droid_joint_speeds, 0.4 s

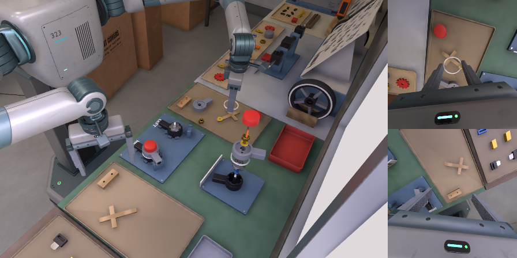R joints 106 51 -101 125 -81 86 -70, 488 -238 948, 0 0 -100, -60 -80 0, 128. L joints 101 45 -107 99 96 -79 73, 625 278 880, 0 0 -100, 35 -94 0, 58. Torso joints 635. Base. Camera 941 -518 1642, -35 58 -74, 83 55 4

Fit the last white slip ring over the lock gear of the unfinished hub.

[-0.01, 0.00, 0.00, 0.00, -0.01, -0.01, 0.00, 0.00, 0.02, -0.31, 0.05, 0.46, -0.02, 0.04, 0.77, 0.58, 0.004, 0.000, 0.000, 0.000]
